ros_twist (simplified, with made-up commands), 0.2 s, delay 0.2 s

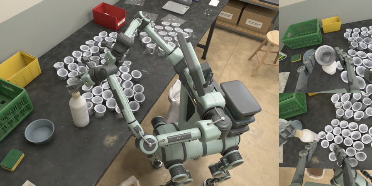R 534 -185 282, 39 -18 -90, -84 -47 -27, 60. L 686 -134 309, 61 -50 -61, -64 -77 0, 65. Camera 633 747 1140, -20 -65 -73, -97 26 4

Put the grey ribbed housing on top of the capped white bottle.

right_twist: {linear: {x: 0.000, y: 0.000, z: 0.000}, angular: {x: 0.00, y: 0.00, z: 0.00}}
right_gripper: {position: 0.060}
left_twist: {linear: {x: 0.001, y: -0.001, z: -0.042}, angular: {x: 0.00, y: 0.00, z: 0.00}}
left_gripper: {position: 0.060}
